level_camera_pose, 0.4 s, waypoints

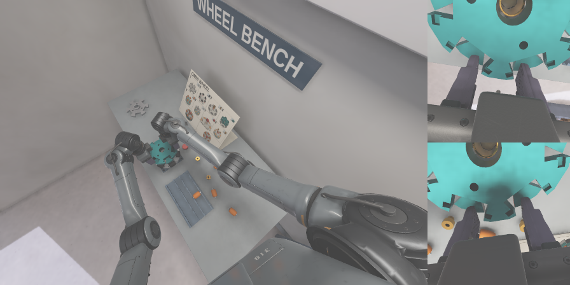R -221 721 330, -1 100 0, -59 0 80, 56. L -340 722 242, 0 100 0, 60 0 -80, 50. Base. Camera 1693, 0 91 42, 100 0 0
R445680333499600500441500580056 L415680311500600500560500420050 B500500500

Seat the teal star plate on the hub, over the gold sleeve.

R445680333499600500441500580026 L415680311500600500560500420026
